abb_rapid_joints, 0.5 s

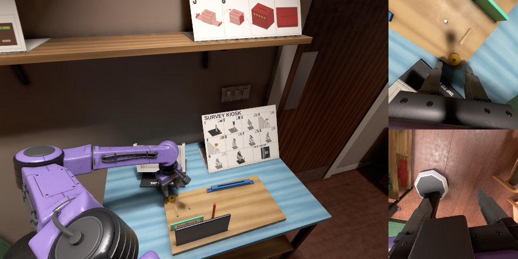R joints 82 94 127 123 -10 -151 95, 344 -395 392, 0 0 -100, 0 -100 0, 94. L joints 100 105 59 118 -78 -87 131, 334 474 100, -1 1 -100, -100 1 1, 43. Torso joints 825. Base. Head 49 37. Camera 107 66 755, 52 60 -60, 75 -66 0
T_ROB_R: MoveAbsJ [82.4,94.2,126.9,123.4,-10.1,-150.6,95.5], vmax, fine, tool0;
T_ROB_R: g_MoveTo 94.0;
T_ROB_L: MoveAbsJ [100.0,105.0,58.7,118.3,-77.9,-86.6,130.6], vmax, fine, tool0;
T_ROB_L: g_MoveTo 43.5;
Set_torso [824.9];
Set_base [0.0,0.0,0.0];
Set_head [49.0,37.0];

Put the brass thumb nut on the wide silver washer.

T_ROB_L: MoveAbsJ [99.1,103.0,54.8,116.2,-81.5,-79.9,129.3], vmax, fine, tool0;
